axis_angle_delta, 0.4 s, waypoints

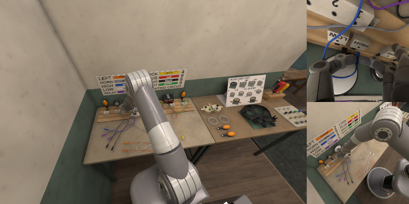R 791 32 70, 58 3 -81, -11 99 -4, 4, tips 0 -15 159, 30 93 177, 0 12 162, -30 93 177. Base. Camera 14 122 890, 64 -29 -71, -41 -91 0

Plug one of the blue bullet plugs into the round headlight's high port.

position: 0.1 0.1 -1.0; rotation: 0.44 -0.56 0.70 0.2; gripper: 0.0; thumb: 0.0 0.9 -0.5; index: 0.0 0.1 0.0; middle: 0.0 -1.5 -0.9; ring: 0.0 0.1 0.0
base: 0.0 0.0 0.0
